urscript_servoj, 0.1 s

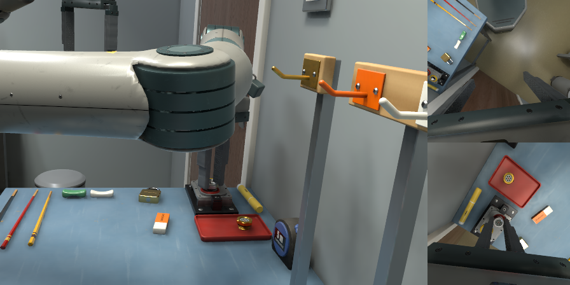R joints 100 70 -91 102 -85 97 140, 547 -486 56, 0 0 -100, -95 31 0, 26. L joints 104 -3 -67 73 98 -115 81, 564 -109 247, 0 0 -100, 0 100 0, 128. Torso joints 548. Camera -106 -894 340, 82 51 -26, 55 -83 8
servoj([1.7432, 1.2297, -1.5901, 1.7838, -1.4900, 1.6949, 2.4460]) # right
rq_move(203) # right
servoj([1.8187, -0.0528, -1.1617, 1.2759, 1.7091, -2.0138, 1.4119]) # left
rq_move(0) # left
set_torso([0.548])

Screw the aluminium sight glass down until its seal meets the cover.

servoj([1.7377, 1.2298, -1.5839, 1.7848, -1.4904, 1.6972, 2.7524]) # right
rq_move(255) # right
